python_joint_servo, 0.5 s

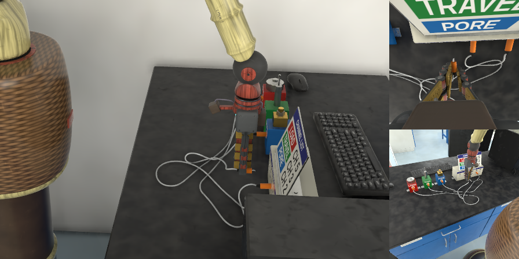R joints 7 58 7 90 2 26 -7, 656 -71 75, 0 1 -100, -2 -100 -1, 12. Torso joints 403. Base. Camera 544 -1491 964, -1 87 -48, 100 2 2
arm.servo_j([0.121, 1.007, 0.125, 1.563, 0.034, 0.446, -0.127])
arm.gripper.move(0.012)
torso.move(0.403)
base.move(0.000, 0.000, 0.000)

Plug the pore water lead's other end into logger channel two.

arm.servo_j([0.124, 1.044, 0.119, 1.518, 0.004, 0.454, -0.104])
arm.gripper.move(0.000)
